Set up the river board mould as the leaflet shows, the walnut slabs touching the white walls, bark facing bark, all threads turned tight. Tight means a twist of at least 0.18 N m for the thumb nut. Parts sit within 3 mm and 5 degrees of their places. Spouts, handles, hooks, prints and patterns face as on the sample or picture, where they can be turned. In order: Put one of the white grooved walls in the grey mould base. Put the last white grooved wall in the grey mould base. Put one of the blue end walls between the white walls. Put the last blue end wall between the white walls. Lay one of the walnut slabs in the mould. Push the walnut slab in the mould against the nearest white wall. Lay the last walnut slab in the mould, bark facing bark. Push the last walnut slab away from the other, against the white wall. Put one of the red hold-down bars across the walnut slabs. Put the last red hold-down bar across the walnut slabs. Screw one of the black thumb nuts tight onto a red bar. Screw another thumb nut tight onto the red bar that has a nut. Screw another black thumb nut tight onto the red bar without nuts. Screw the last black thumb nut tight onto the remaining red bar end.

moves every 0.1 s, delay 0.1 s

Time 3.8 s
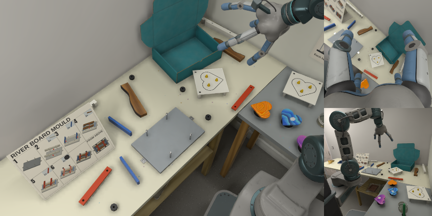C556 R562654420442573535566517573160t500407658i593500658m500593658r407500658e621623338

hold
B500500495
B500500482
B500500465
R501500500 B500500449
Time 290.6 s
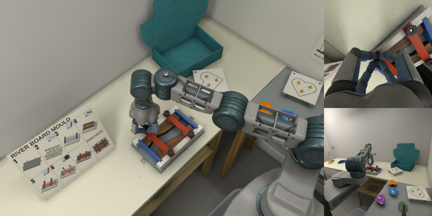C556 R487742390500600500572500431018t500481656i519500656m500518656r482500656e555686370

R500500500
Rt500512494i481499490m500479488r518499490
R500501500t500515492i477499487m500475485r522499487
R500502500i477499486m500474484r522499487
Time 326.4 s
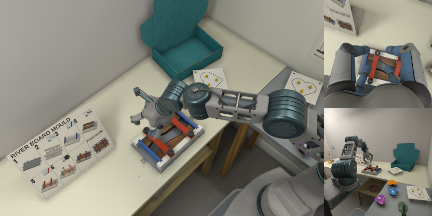C556 R491725386467591524592526529064t500458657i541500657m500542658r458500658e580650346

R505489496508497505500e513478494
R503493498505498503500e508488496
hold
hold
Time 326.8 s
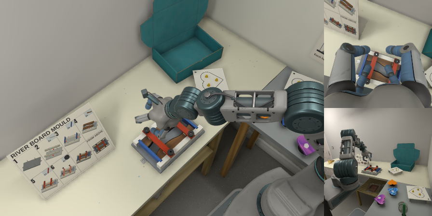C556 R493719385455583533586531539065t500458657i542500657m500542658r458500658e587640343

hold
hold
hold
hold
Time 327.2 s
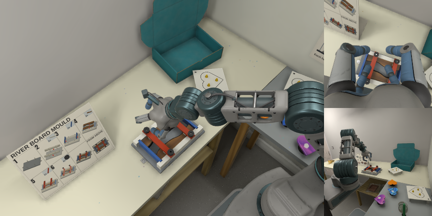C556 R493718385455583534586531540065t500458657i542500657m500542658r458500658e587640343

hold
hold
hold
hold
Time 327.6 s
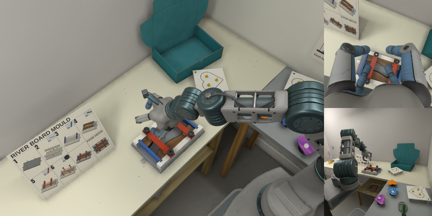C556 R493718385455583534586531540065t500458657i542500657m500542658r458500658e587640343

hold
hold
hold
hold
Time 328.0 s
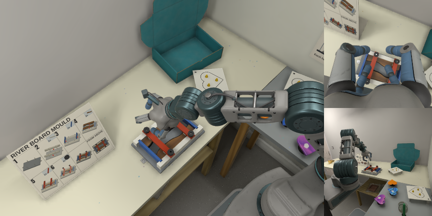C556 R493718385455583534586531540065t500458657i542500657m500542658r458500658e587640343

done
